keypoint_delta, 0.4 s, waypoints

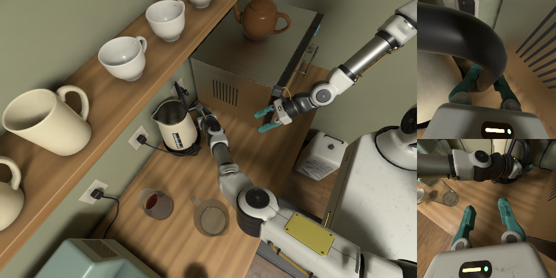R 132 571 354, -82 57 -10, -11 0 99, 41. L -75 704 493, -28 44 85, 95 4 30, 13. Camera 837, -7 89 46, 100 7 0

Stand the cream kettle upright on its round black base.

R501500500 L500512499487500496512501503
